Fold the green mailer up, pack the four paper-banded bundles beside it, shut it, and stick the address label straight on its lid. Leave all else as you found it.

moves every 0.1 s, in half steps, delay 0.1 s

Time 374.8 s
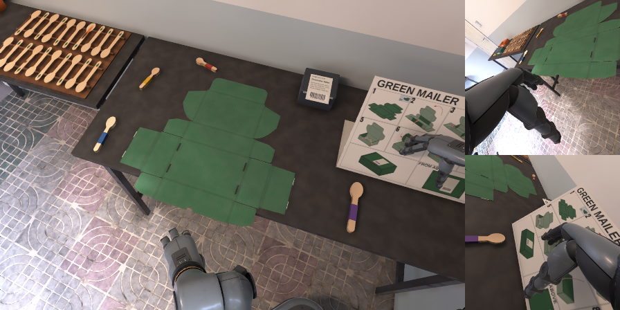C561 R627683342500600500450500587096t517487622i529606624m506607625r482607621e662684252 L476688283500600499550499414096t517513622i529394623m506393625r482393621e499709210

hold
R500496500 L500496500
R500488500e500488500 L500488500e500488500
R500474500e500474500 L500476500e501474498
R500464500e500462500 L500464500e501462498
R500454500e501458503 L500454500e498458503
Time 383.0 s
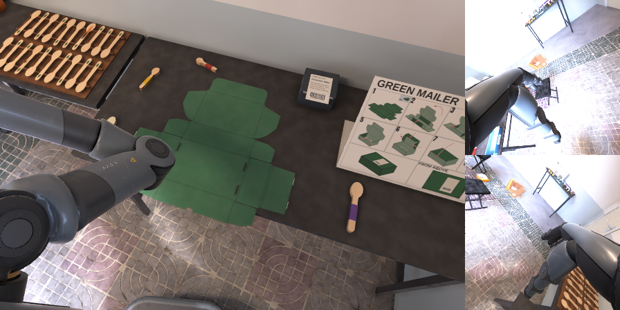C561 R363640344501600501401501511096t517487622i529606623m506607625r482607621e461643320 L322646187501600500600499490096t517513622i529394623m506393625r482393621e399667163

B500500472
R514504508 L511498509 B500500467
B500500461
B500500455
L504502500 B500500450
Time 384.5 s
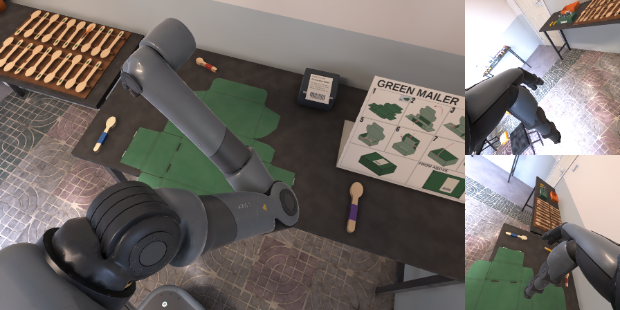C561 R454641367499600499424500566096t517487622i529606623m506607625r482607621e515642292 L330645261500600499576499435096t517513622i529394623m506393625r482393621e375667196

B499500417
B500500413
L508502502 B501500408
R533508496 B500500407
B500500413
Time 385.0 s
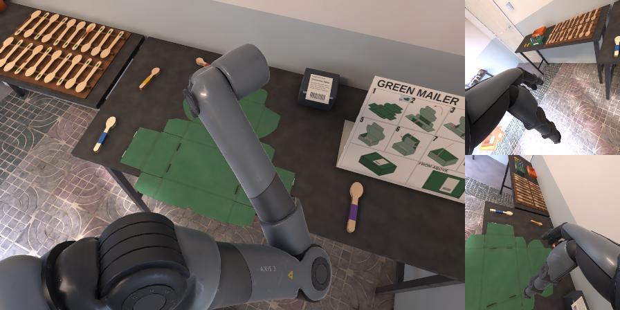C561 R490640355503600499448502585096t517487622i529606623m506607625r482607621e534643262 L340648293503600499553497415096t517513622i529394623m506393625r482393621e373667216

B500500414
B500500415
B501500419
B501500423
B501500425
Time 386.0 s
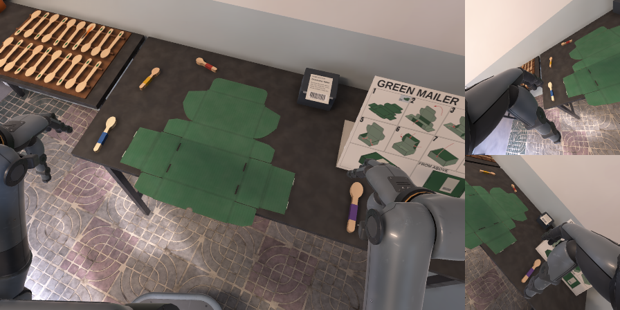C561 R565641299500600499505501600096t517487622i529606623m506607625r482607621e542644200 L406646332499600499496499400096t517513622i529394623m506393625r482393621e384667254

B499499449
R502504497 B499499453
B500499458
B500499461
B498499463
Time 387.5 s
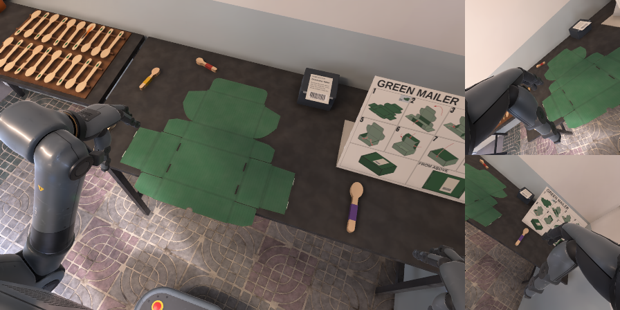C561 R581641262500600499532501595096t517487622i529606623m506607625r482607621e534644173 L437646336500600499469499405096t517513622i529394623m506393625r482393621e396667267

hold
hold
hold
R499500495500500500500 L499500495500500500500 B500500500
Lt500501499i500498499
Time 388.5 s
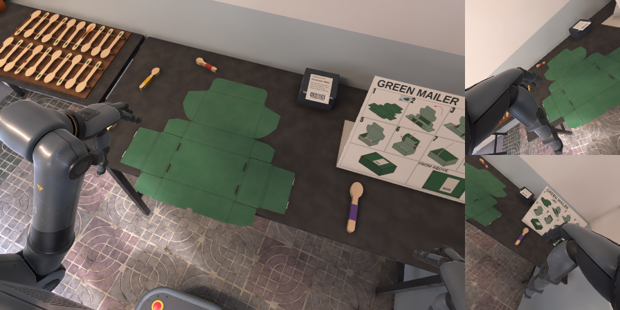C561 R582641262500600499532501595096t517487622i529606623m506607625r482607621e534643173 L437645336500600499469499405096t517527615i531380617m506383618r481385616e396667267

Lt500505496i501496495m500493495r499493494
Lm500497498r499495496
hold
Rt500499499i500502499
Rt500493497i501509496m500505498r500502499
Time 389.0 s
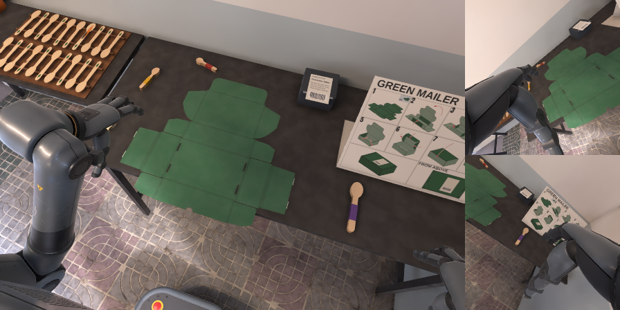C561 R581641262500600499532501595096t517487622i529606623m506607625r482607621e534643173 L437645336500600499469499405096t517536607i532371607m506369608r480370605e396667267

Rt500484491i502516490m500513492r499510495
Rt500480488i502521485m500518487r499513492
Rt500483487i501513489m500518486r498520485
Ri501510491
Rm500506495
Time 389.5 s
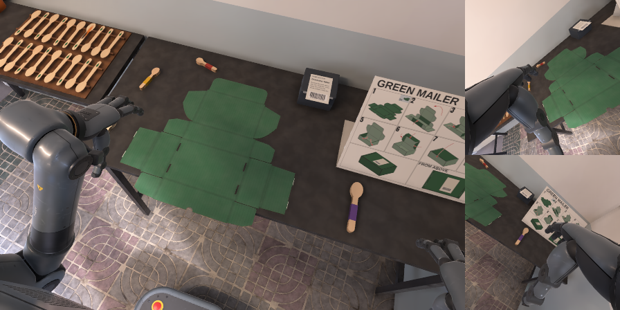C561 R581641262500600499532501595096t517474616i531625611m506625612r481621612e534643173 L436645336500600499469499405096t517536607i532371607m506369608r479369604e396667267

Rt500497496r500503497
hold
Rr500501499 L504504498
L517506507502506501500
L536512521505514503500e500490539
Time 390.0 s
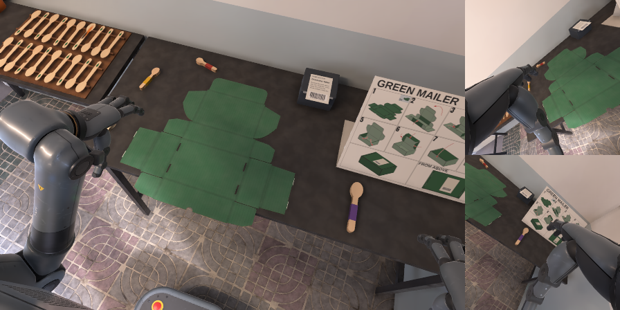C561 R581641262500600499532501595096t517463606i532630606m506631607r480630604e534643173 L437646336500600499468499405096t517536607i532371607m506369608r479369604e396667267

L557522533510522503500e490488550
L576532544510530503500e487484559
L590546552510534503500e485478570
L596562558510536503500e479470576
L592578560506536501500e475464580
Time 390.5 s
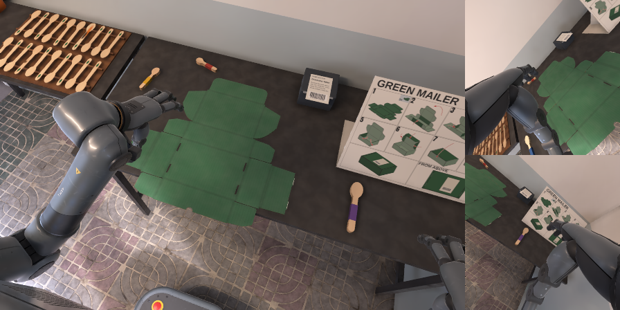C561 R581641262500600499532501595096t517463606i532630606m506631607r479631604e534644173 L456655348497600506445503416096t517536607i532371607m506369608r479369604e392665276

L577590567503534499500e474456582
L553600577501526498500e473450584
L525600586499518495500e474444582
L492592597498508492500e474440577
L461578607500500488500e477436572
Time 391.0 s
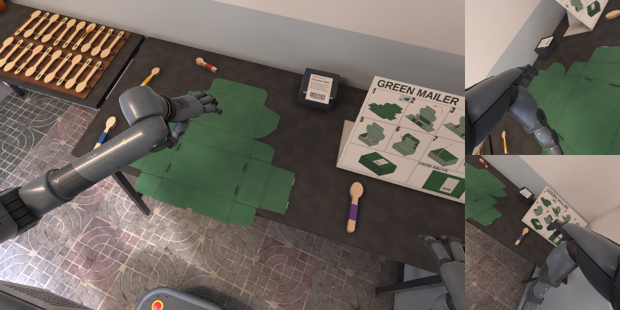C561 R582641262500600499532501595096t517463606i532630606m506631607r479631604e534643173 L471680369498600506427503432096t517536607i532371607m506369608r479369604e382655295

L437560614503492488500e482436563
L418538614505486487500e490438557
L410518608507484488500e497444549
L414504593509484489500e504450541
L427496571509484489500e511460537
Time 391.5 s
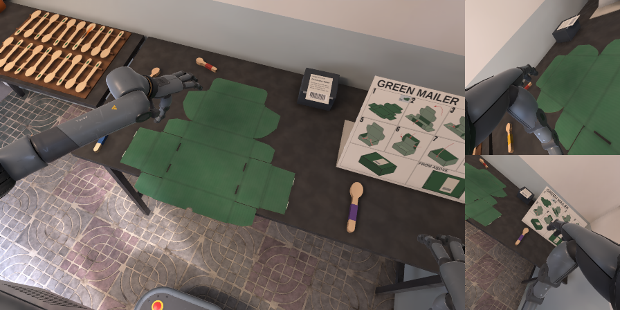C561 R581641262500600499532501595096t517463606i532630606m506631607r479631604e534643173 L453692400507599509434511426096t517536607i532371607m506369608r479369604e372640307

L445492547507488492500e520472530
L469494521505494496500e530484524
L488496505
hold
hold
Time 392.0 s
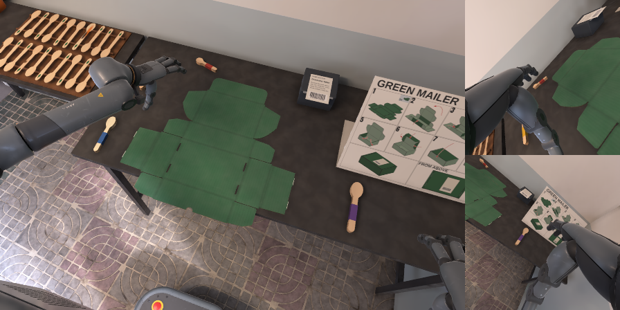C561 R581641262500600499532501595096t517463606i532630606m506631607r479631604e534643173 L443690410511598514440517422096t517536607i532371607m506369608r479369604e368634310

hold
hold
L500502493
L501502491
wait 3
R498504499
R500508507503500502500
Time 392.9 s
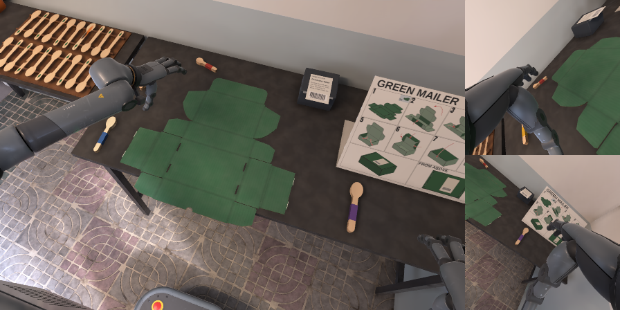C561 R581641262500600499532501595096t517463606i532630606m506631607r479631604e534643173 L444690410511598514440517422096t517536607i532371607m506369608r479369604e368635310

R503516523506500506500
R504528541510500510500e540508551
R504538562513500514500e541516565
R500546581513498517500e540516574
R493552595513498517500e539516585
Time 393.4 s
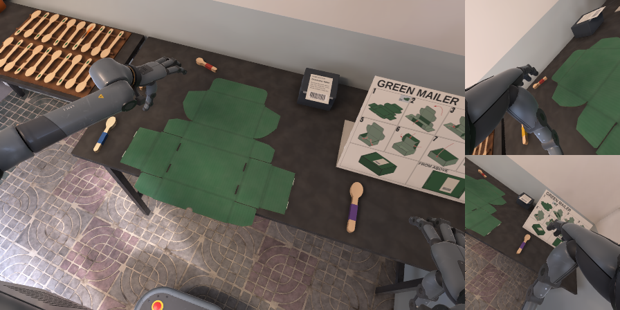C561 R582647274492599506532497595096t517463606i532630606m506631607r479631604e536646178 L444690410511598514440517422096t517536607i532371607m506369608r479369604e368635310

R486560612513498517500e537520595
R473566627513496517500
R458568642512494516500
R442568649509492512500
R429566651507490508500e522504630
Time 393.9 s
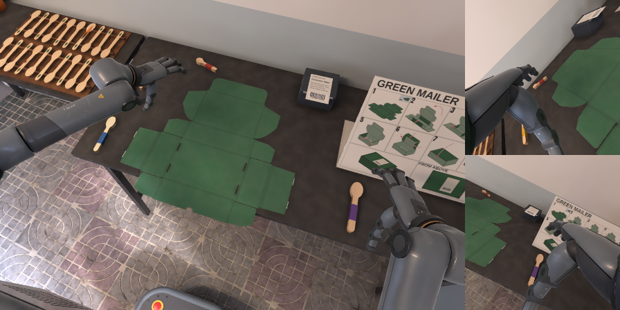C561 R575664310475596515529492595096t517463606i532630606m506631607r479631604e541652198 L444690410511598514440518422096t517536607i532371607m506369608r479369604e368635310

R419564649507490504500e516496632
R411560643505488499500e511490633
R405554632504486493500e504484634
R408546620504486486500e499478631
R414538605506486482500e494472623
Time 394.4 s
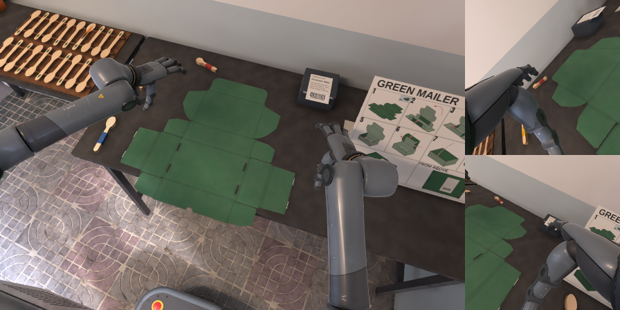C561 R553680350472595514517490598096t517463606i532630606m506631607r479631604e544652225 L444690410511598514440517422096t517536607i532371607m506369608r479369604e368635309

R425530591507486481500e489466616
R437524577506486478500e484464608
R450518563506488478500e483464598
R460512553507490481500e481464588
R473506542507490481500e480466579
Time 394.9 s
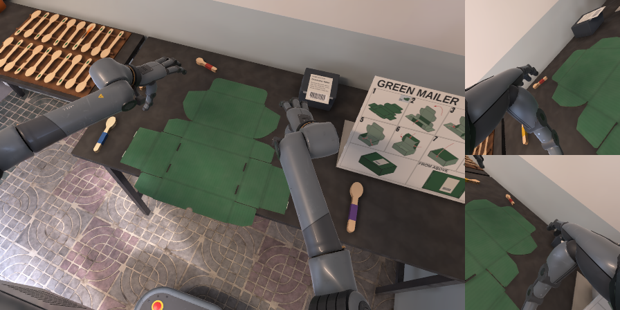C561 R536688373489598514502486599096t517463606i532630606m506631607r479631604e544645246 L444691410511598514440517422096t517536607i532371607m506369608r479369604e368635309

R482502531506492482500e479470569
R487500518504494489500e479474557
R491500508503496495500e479480548
Re482486540
hold
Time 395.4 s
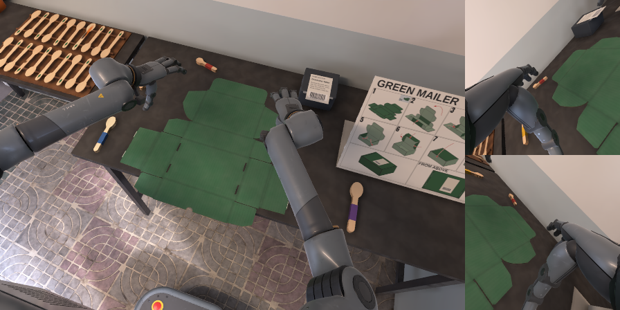C561 R533688381499599517495483598096t517463606i532630606m506631607r479631604e543640254 L444690410511598514440517422096t517536607i532371607m506369608r479369604e368635310

R499502495500500500500
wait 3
R500502493
R499504490
hold
hold
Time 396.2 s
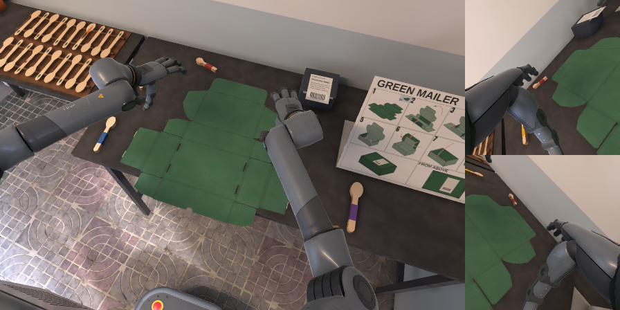C561 R533688380499599517495483598096t517463606i532630606m506631607r479631604e543641254 L444690410511598514440517422096t517536607i532371607m506369608r479369604e368635310

hold
R499528490t500504503i499495504m500496504r500496504 L499532490t500497502i499504504m500505504r501505504
R502558485t500507508i499489509m500490509r501490509 L500562488t500494506i499510508m500510508r501511509
R504574481500502500500t500512510i499488510m500488510r501488510 L501576487t500489509i499512510m500512510r501513510
R503570483t500512507i499488509m500487509r501487509 L501572487500502500500t500489507i499512509m500512509r501512509
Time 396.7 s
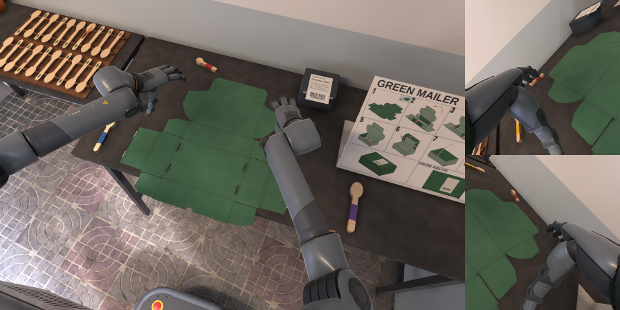C561 R534698379499599517495483598096t517471615i531621614m506622615r480622612e541644253 L444701409511598514440517422096t517530613i531379614m506378615r481379612e371639308

R501568482t500511505i499487508m500487508r501487508 L500570484t500488506i499512508m500512508r501512508
R500562484i499488507m500489507r501489507 L499564486i499510506m500512506r501511506
R499550486i499494503m500495503r500495503 L499552486i499507504m500506503r501506503
R497536489t500502501i500496502m500496502r500496502 L501536487t500497501i499505502m500504502r500503502
R496520491t500503501 L503518488498500499500t500496502i500503501r500501501
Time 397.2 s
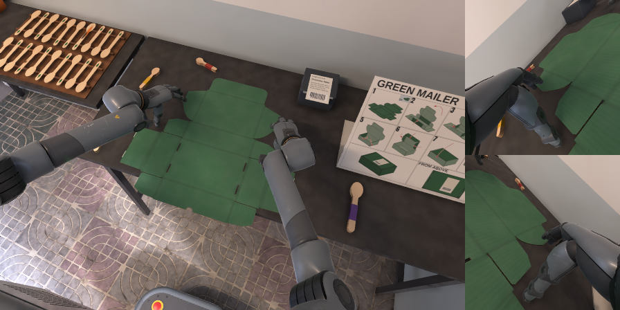C561 R535712377499599517496483598096t517483620i529607623m506609624r482609620e537647253 L443715408511598514439517422096t517518620i529392623m506392624r482392620e376642307

Rt500503502 Lt500501500m500499500
Rt500503502 Lt500495501i500504502m500503501r500501500
Lt500487503i499508503m500505501
Lt500483504i499509503m500507501
L501506487t501499501i500496499m500498500
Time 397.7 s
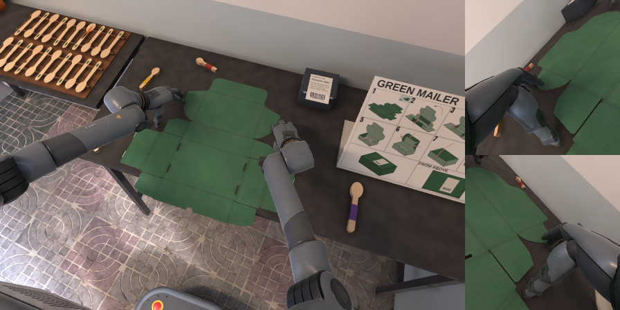C561 R534714376499598517496483598096t517487622i529606624m506607625r482607621e536648253 L443716408511599513439517422096t516515620i528400625m506396625r482393621e378642307

R496502495 Lt501497502
R497504498 Lt501499501
Lt501500500
hold
hold
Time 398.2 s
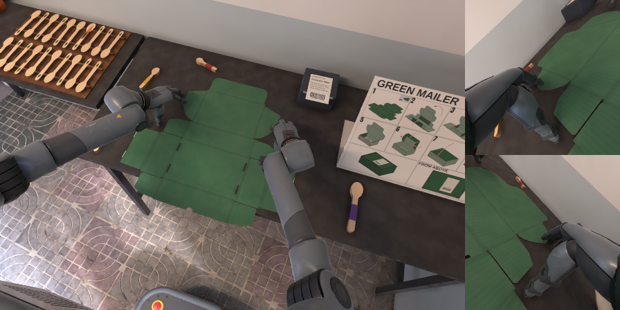C561 R535714377499598517496483598096t517487622i529606624m506607625r482607621e536647253 L444716408511599513439516422096t516513622i529396624m506393625r482393621e378642308

R495506493 Lt502499500
R495510493
R495508493
Lt502498501
Lt502497501
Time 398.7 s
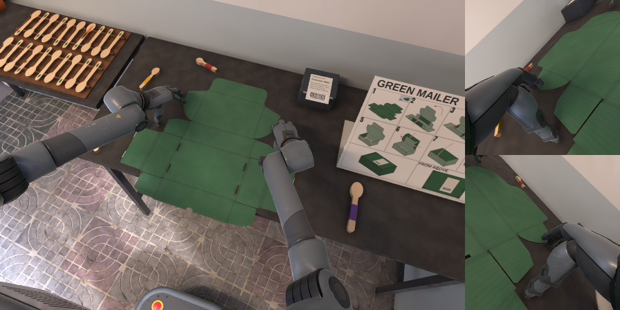C561 R535714377499599517496483598096t517487621i529606624m506607625r482607621e535647254 L443716408511599513439517422096t517512622i529396624m506393625r482393621e378642308

hold
Lt502496501
hold
Rt499501500 Lt502496501
hold
Lt502497500
Rt500502500 L503508488501500498500
hold
Rt500503501 L504508489
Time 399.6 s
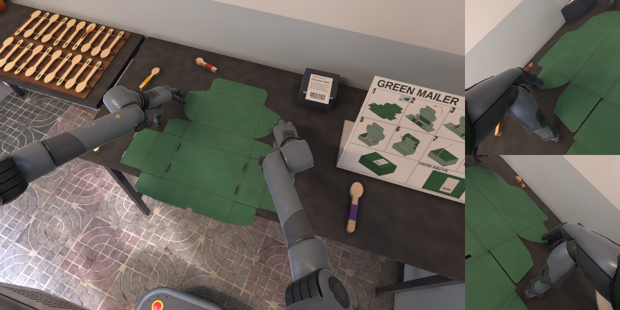C561 R534714377499599517496483598096t517487621i529606624m506607625r482607621e535647254 L443716408510599512439516422096t517511622i529396624m506393625r482393621e378642308

R495508493t500504501
R487508490t501505501 L509506480
R480506486t501506502 L511506469
R476506477t502504501 L506504462
R478506466 L497504457
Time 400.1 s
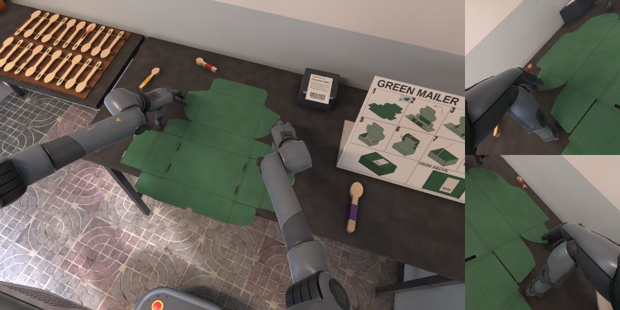C561 R533714376499599517496483598096t516491622i529606624m506607625r482607621e535648253 L444716405510599513439516422096t518509622i529396624m506393625r482393621e377643306

R482508455 L489506452
R482508448t502499500 L484506447
R481508445 L485506443500500500500t500501500
R483508446 L485506445
R486508453t502498500 L488506454
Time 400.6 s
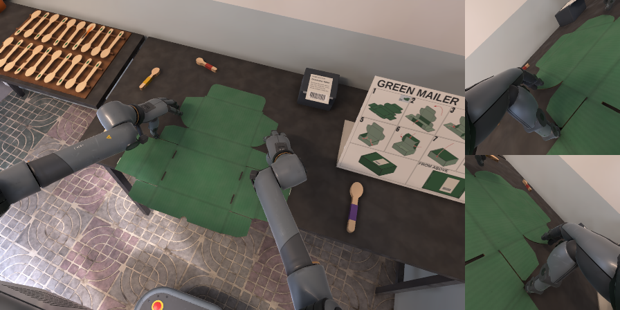C561 R528714365499599517496483598096t517494623i529606624m506607625r482607621e537653242 L441716394510599513439517423096t518507622i529396624m506393625r482393621e368648298

R487508462e498500503 L490506462500498500500t500501500
R491508476e497494517 L494506474
Rt501499499 Lt500501500
L500506493
R499508495
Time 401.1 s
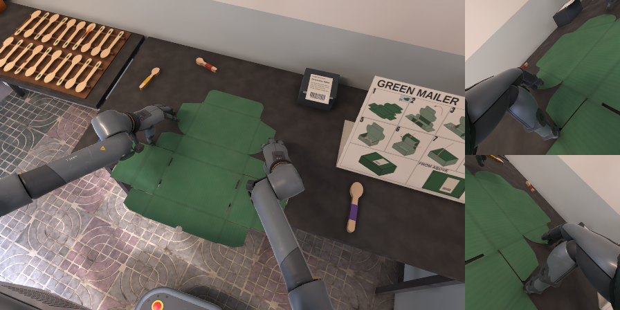C561 R527714359499599517496483598096t518493623i529606624m506607625r482607621e538654235 L440716388510599513440517422096t517507622i529396624m506393625r482393621e363650292

hold
Rt501500501
hold
R499508495
R499516495t501500500e491506532 L499514495e522500526
R499530495t501499499e491518532 L499528495e522514526
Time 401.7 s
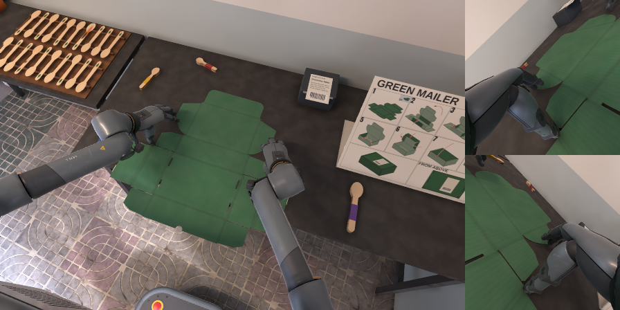C561 R527714359499599517496483598096t518493623i529606624m506607625r482607621e538654235 L440716388510599513440517422096t517507622i529396624m506393625r482393621e363650292

R500544493e489528531 L497542494e524526523
R501552491e487528527 L497550494500500500500e527528518
R501552494t503501501e484518523 Le527520513
R503552495 L494550494t503501500
hold
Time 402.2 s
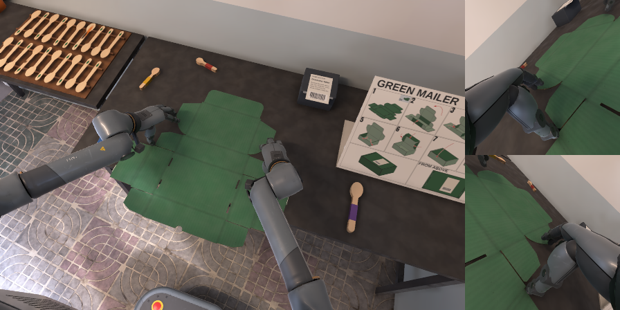C561 R526714359500599515495485599096t515492622i529606624m506607625r482607621e540658237 L440716388510599513439516422096t516507622i529396624m506393625r482393621e363653295

Rt506500501
Lt503502500
Rt507499500
hold
Lt503502500
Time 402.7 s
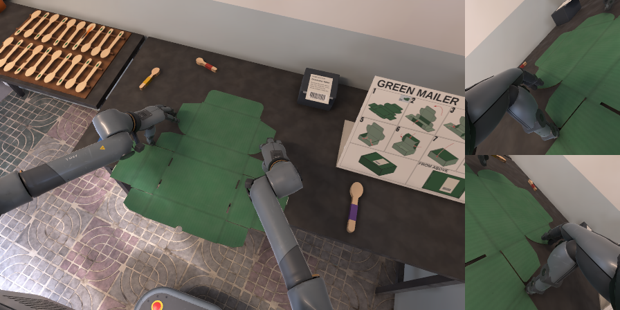C561 R526714359500599514495486599096t515493623i529606624m506607625r482607621e540657238 L440716388509599512439515422096t517506622i529396624m506393625r482393621e363653296

Rt508499500
Lt504502500
R502550489t508498500 L492548486505498496500
R496550486508500502500t508498500 L485548478505496496500
R496550486t508498500 L487548479
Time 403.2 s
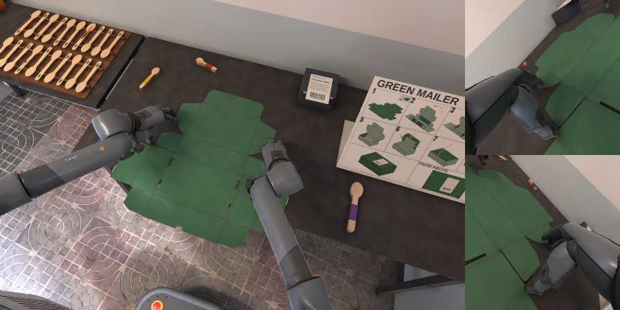C561 R526714359500599514494486599096t516493622i529606624m506607625r482607621e541657238 L439716387509599512439515422093t517503623i529396624m506393625r482393621e363653296

Rt509498500
R498550487505502503500t510498500 Lt505509499
L493550489t506509499
Rt510497500 L493550489502496497500t507509499
Rt510497500
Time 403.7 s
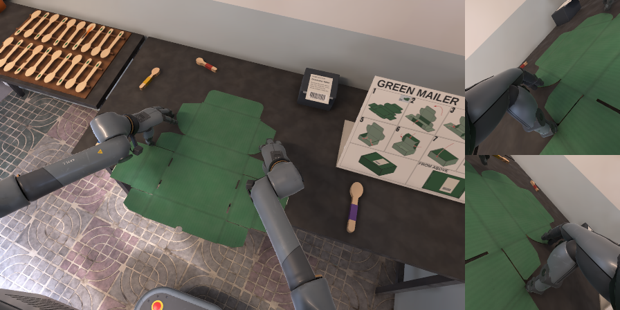C561 R526714359500599514492486599095t516495623i529606624m506607625r482607621e541657237 L438716386509599513440516422089t516499623i529396624m506393625r482393621e361653294

Rt510497500 Lt507510499
Rt511497500 Lt508510499
R497550489508504502500
Lt509510499
hold
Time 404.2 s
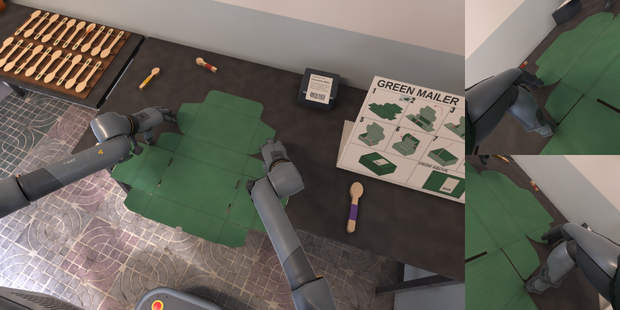C561 R526714359500599514492486599095t517495623i529606624m506607625r482607621e541657237 L438716387508599513440515421088t517499623i529396624m506393625r482393621e361653293

R496546491t511497500 L496544491t509510499
R497536494507506504500 L496534495503500495500
R498524496 L497522501t509510499
R496512500507506504500t511496499 L499510502502500497500t508510499
R496506500 L500504500502500497500
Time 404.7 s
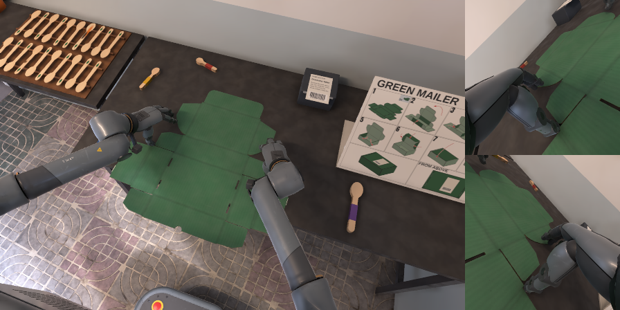C561 R526714359500599514493486599096t521492623i529606624m506607625r482607621e541658236 L438716388509599512439515422091t521502623i529396624m506393625r482393621e360653293

R495504497 L501502498t503505499
R496504495506504501500t503501500 Lt501502499
Rt502502500 Lt500501500
Rt501502501 Lt499500500
Rt499502501 L500504496t497499500
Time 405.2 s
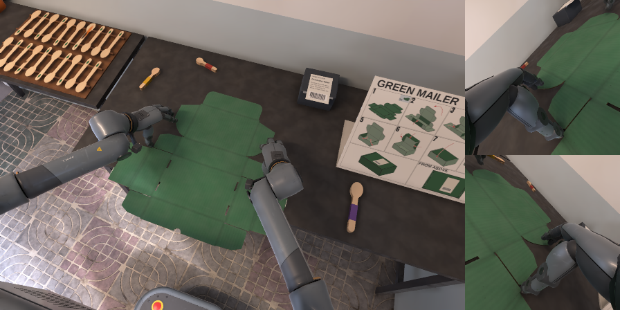C561 R526714359500599517496483599096t524490622i529606624m506607625r482607621e540659235 L438716388510599513439517422096t524509622i529396624m506393625r482393621e359653293

Rt498500500i500502499m500503498r500503499 Lt496500500i500496498m500498498r500498499
R502486497500498500500t497494497i501510495m500508495r499508495 L501482487500502500500t496508497i501491495m500492495r499492496
R508458498498494499500t496488493i502514491m500512492r499513492 L502456473499506502500t497514494i501490494m500488492r499489493
R518458492497486498500t496482489i502518487m500513491r498515489 L504458445497512505500t497518490i502480487m500483489r499487491
R526482483492478498500t496481488i502517486m500517487r498515488 L504484412494518506500t498520486i502481486m500485488r499487490
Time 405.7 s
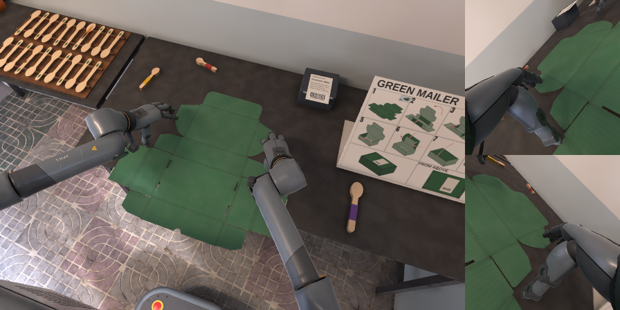C561 R527708360500599516492484598096t520481618i530615619m506616619r481617615e542657235 L438709385510599513437516424096t519519618i530388620m506383619r481384616e356651293

R533500480490476497500t497486490m500512491 L504504394493520508500t499514489i502486489m500488491
R533504482490474497500m500508494r499507495 L506508390493522508500i501493494r499491493
R533506480489474496500t499495495r500503498 L506508390491522508500
R533504480489474496500m500501499 L506508390491522508500
R531502479490474497500 L504508389492522509500r500499499
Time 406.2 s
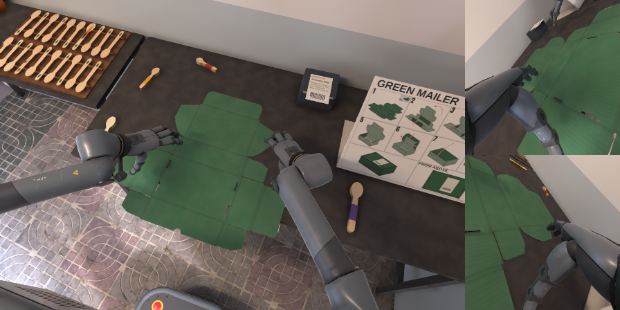C561 R535708355501600507468494595096t517464607i532630607m506631608r480631604e553645237 L440708357505600505423507437096t517536607i532370607m506369608r480370605e345646286

R531502479490474497500t500499499 L506508390493522508500t500501499
R531502479489476496500 L523514416495526504500
R530502480489476496500 L550524453497532501500
R532504481490474497500 L571528481499536497500
R533504482490474497500 L580530493500536496500
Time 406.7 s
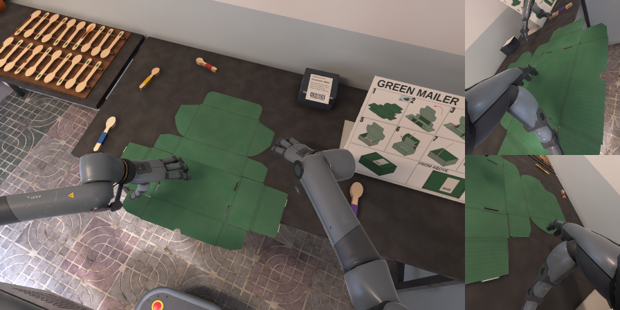C561 R543708350504600498446504584096t517464607i532630607m506631607r480631604e558637241 L447712336502600501409502459096t517536607i532370607m506369608r479369604e343645284

R529508486491474495500 L572530495502532497500
R522514490493474496500 L559528494502526497500
R512522500495478497500 L535530495501516498500
R506528510498482499500 L512534495499506502500
R500522507500488500500 L500528496499502502500
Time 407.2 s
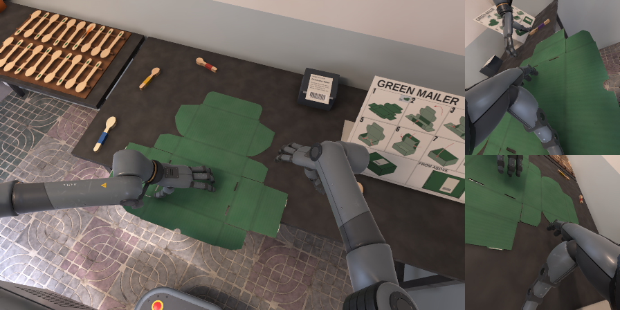C561 R550712349507599493427510568096t517464607i532630607m506631607r480631604e556635247 L462720336504600501402504481096t517536607i532370607m506369608r479369604e355648295

R498510499
hold
R501498494 Lt499500500
hold
hold
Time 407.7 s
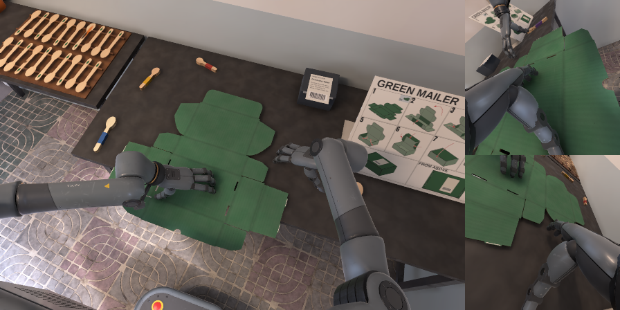C561 R550714350507599493425510565096t517464607i532630607m506631607r480631604e553636252 L462722336503600501402503481096t517537606i532370607m506368608r479369604e357649295

R498500496 L496508495515500495500t499500500
R498500496 L496510495529500489500m500501500
R498500496 L495510493535500488500
R497500498 L495512493537500489500t498500500
L497512494538500487500
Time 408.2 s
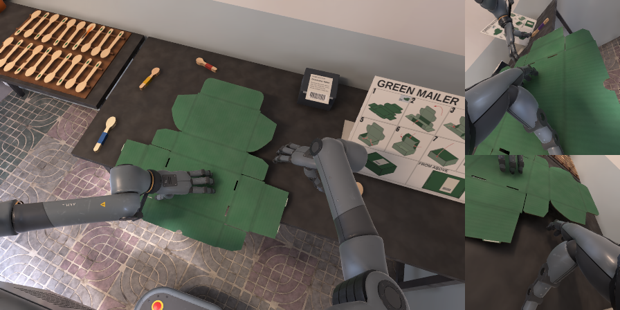C561 R550715350508599493425510565096t517464607i532630607m506631607r480631604e553636252 L462722336510597520402514483096t517537606i532370607m506368607r479369604e354654286

R497500498 L498514496536500486500
R497502498 L498514496537500489500
R490502501 L495514497534500489500
R463504516503496502500 L497514498522500494500
R434506531504492505500
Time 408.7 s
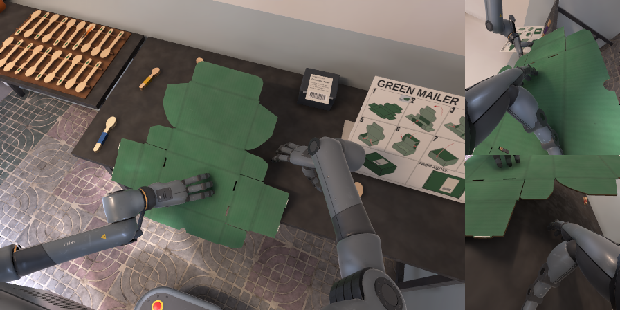C561 R548716352507600493425510565096t517464607i532630607m506631607r480631604e552636253 L463723336520585549405529489096t516537606i532370607m506368606r479369604e357665263

R421506537504492505500 Lm500502502
R420502535505492503500 Lm500503502
R422494531505492503500 L497510501
R428490528503492502500e433486572 L497510501497500501500
R451480518503490502500 L499508502486500504500
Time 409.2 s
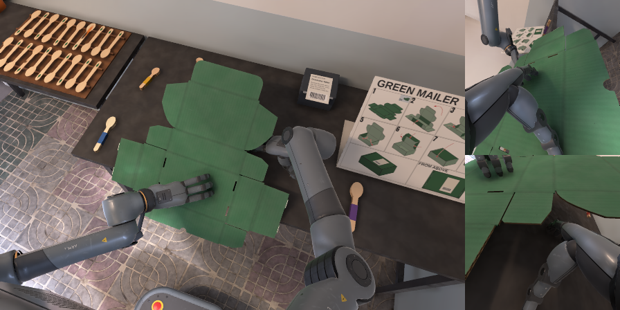C561 R529717362504600496421505560096t517464607i532630607m506631607r480631604e543639262 L463723336520584551405529490096t516537606i532370607m506368606r479369604e358666260

R473468510504490500500 L501506503475502507500m500504503
R484466500503490502500 L501504503469502510500t501500500
R483462497503490502500 L500504500466500511500
R484460491502494501500 L500504500465500512500m500504503
R484460484 L500506500467500513500e517448614
